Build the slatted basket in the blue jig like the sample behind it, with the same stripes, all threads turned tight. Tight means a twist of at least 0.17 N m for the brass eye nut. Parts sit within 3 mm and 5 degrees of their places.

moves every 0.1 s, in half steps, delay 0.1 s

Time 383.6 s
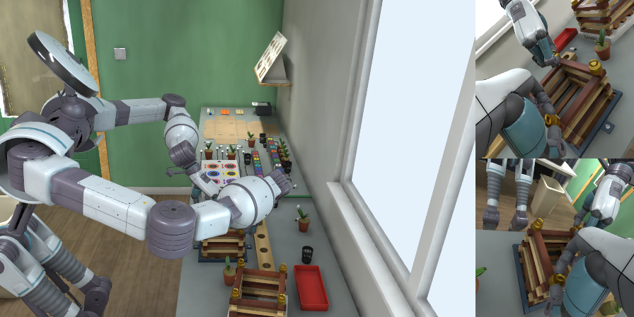C525 R509715552499600498427501568007t524538632i527577634m509555587e460647455 L477715584500600502411499546007t525462632i527423634m509446587e426648707

R501500496503594500500m500500496 L501500498499574502500t501484493m500500496e491462513
R500500497503588500500t502515494m500500496 L503500500498566503500t501485493i503514493m500500496e506454499
R500500497501580498500t502514494i501486493m500500496 L503500500498562503500t501487494i503513494m500500497
R500500497502572497500t502513495i501487494m500501497 L501500498499562502500i502512494m500499498
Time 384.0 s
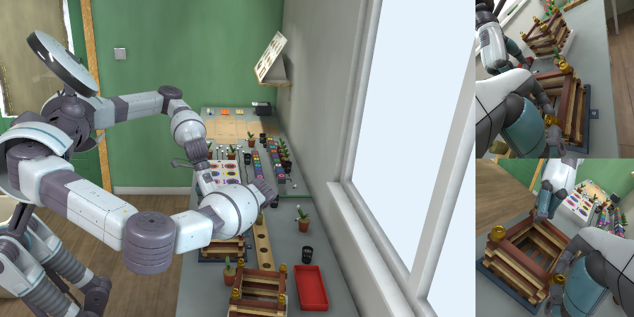C525 R509715552499600499487501599006t524539632i527577635m509555582e450644439 L477715584501600501448499586006t525461633i526423634m509446582e424640710

R500500497502566497500i502488494m500501498e475466467 L501500498500564503500m500499498
R498500499501562498500t502512495 L502500497500568503500t501488495m500498498e528526476
R498500499500560500500e486486482 L502500497500572503500t500488495e530556470
R498500499500560500500t502511496i502489495e487526488 L500500497500578503500i502512495
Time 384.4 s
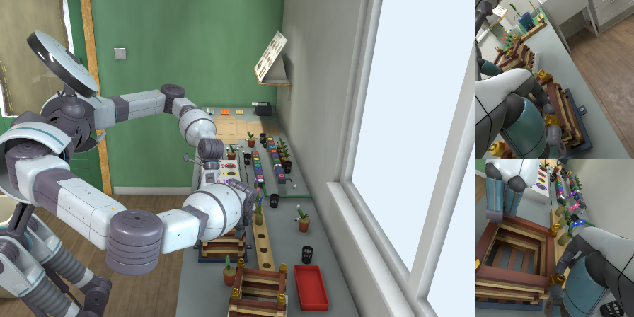C525 R509715551499600500537501593007t524539633i526577635m509556579e445637431 L477715584501600501493499600007t525462633i526423635m509445579e428640707

R498502499498562499500e485558489 L500500497502586501500
R498502499500568497500e490568497 L498500496502592501500
R498502499500576497500e496580509 L498500496503594502500
R498500499498580499500t502510496e508574526 L497500498503594502500t500489495i502511495
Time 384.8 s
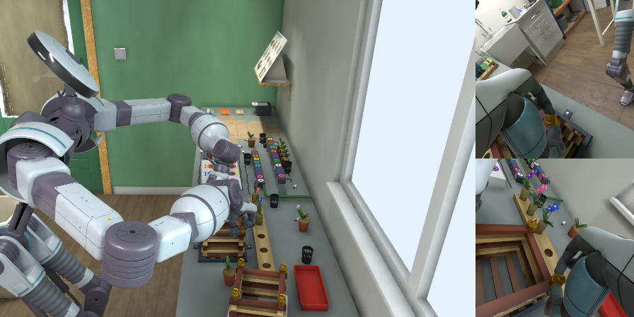C525 R509715551499600500575501566007t524539633i526577635m509556579e442646429 L477715583501600500553500585007t525461633i526423635m509444578e437647697

R498500499498572499500 L498500499503578502500t500490496
R500500500498558499500 L498500499504558501500i502510495
R499500502498532499500 L498500499503532500500
R499500502498512499500i502490495 L500500500503512500500
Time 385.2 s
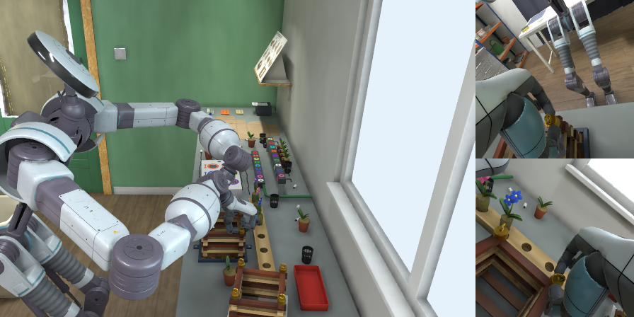C525 R509715551499600501598501521007t524538633i526577635m509556579e445657435 L477715583500600500590500543007t525461633i526423635m509444578e448648684

hold
L500500500
R500500500t501507497i501492496 Lt500493497i501508497
R500500500498494499500t500502499i500497499 L500500500501494498500t500498499i500503499
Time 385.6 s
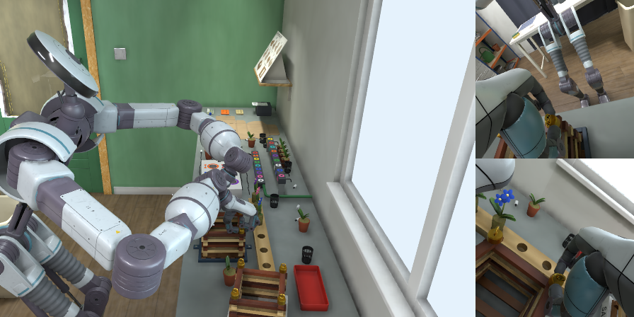C525 R509715551500600501599500516007t524538633i527577635m509556579e445658436 L477715583500600500592500538007t524461633i527423635m509444578e449649683

R500500500500484500500t500499500i500501500 L500500500501484498500t500501500i500499500
R500500500499458502500e485482477 L502500501500454500500
R502500501499430502500t500499500i500501500 L502500501500424500500i500499500e455498561
R502500501500420500500t500499500i500501500 L502500504500410500500t500501500i500499500
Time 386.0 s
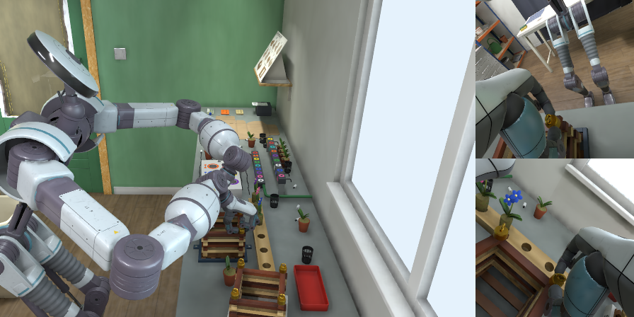C525 R509715551500600500595501530009t524537633i526578635m509556579e444656434 L477715583500600501585499553010t524463633i526422635m509444578e446649686

R502498501503424500500t500497500i500503499e487466478 L502500504498406499500t501503500i500497500e437490576
R502498501502428501500t500497500 L500498503498408499500
R503498500502434501500t500498500i500502500m500500501e504474501 L500498503498414499500t500502500
R502502501503436502500m500499507 L500502503498418499500m500501506
